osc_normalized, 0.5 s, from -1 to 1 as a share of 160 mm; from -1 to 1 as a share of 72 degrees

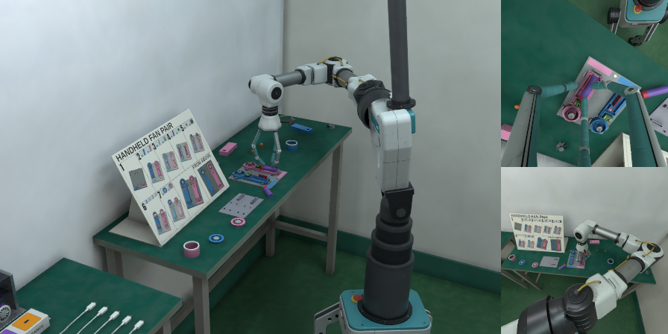R 404 -354 41, 0 0 -100, 50 86 0, 32, tips 0 -23 200, 19 11 199, -19 11 199. Base. Camera 551 1823 1097, -3 -90 -44, -100 3 0

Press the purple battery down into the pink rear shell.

[0.002, 0.000, -0.063, 0.000, 0.000, 0.000, 0.62, 0.000, 0.000, 0.000, 0.007, 0.000, 0.007, 0.000, 0.000, 0.000, 0.000, 0.000, 0.000]
